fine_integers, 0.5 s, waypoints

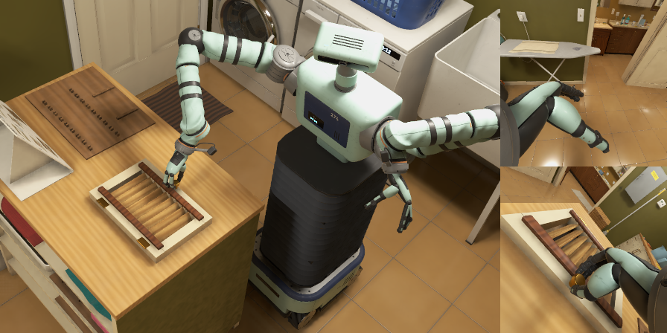R 551 -213 60, 0 0 -100, 99 11 0, 18, tips 12 23 104, 20 53 105, 5 54 105. L 370 398 355, 72 2 -69, 26 -93 25, 81, tips 13 10 103, 18 -89 104, 3 -89 105. Base. Camera 1316 740 1505, -51 -44 -74, -72 68 10
55064,-21342,5987,20905,23445,-86,1769,1169,2299,10437,2020,5306,10540,548,5350,10517,37016,39763,35517,27286,5234,11720,8060,1270,1028,10333,1783,-8901,10427,340,-8950,10525,0,0,0

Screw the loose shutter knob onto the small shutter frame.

55148,-21318,5886,29936,9486,-38,265,1337,3052,10285,1920,4809,10438,535,4929,10337,37030,39768,35523,27290,5227,11723,8060,1269,1025,10334,1784,-8896,10429,340,-8945,10527,-5,6,1
